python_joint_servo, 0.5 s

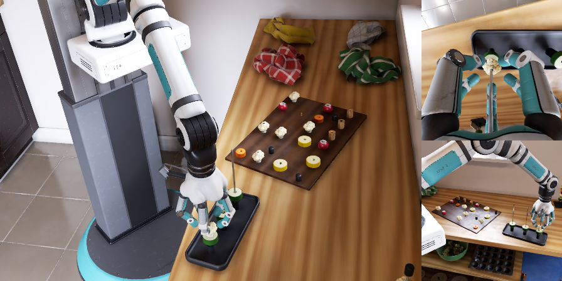R joints 13 55 74 0 50 -77, 695 -140 936, 0 0 -100, 44 90 0, 46, tips 0 -31 146, 29 -9 146, 19 25 146, -18 25 146, -30 -10 147. Torso joints 780. Base. Camera 1431 -606 1797, -67 45 -59, 61 79 -8
arm.servo_j([0.219, 0.966, 1.296, 0.000, 0.879, -1.337])
arm.gripper.move(0.046)
arm.move_thumb(0.000, -0.031, 0.146)
arm.move_index(0.029, -0.009, 0.146)
arm.move_middle(0.019, 0.025, 0.146)
arm.move_ring(-0.018, 0.025, 0.146)
arm.move_little(-0.030, -0.010, 0.147)
torso.move(0.780)
base.move(0.000, 0.000, 0.000)

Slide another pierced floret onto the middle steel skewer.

arm.servo_j([0.219, 0.862, 1.312, 0.000, 0.967, -1.341])
arm.gripper.move(0.047)
arm.move_middle(0.019, 0.026, 0.146)
arm.move_little(-0.030, -0.009, 0.146)
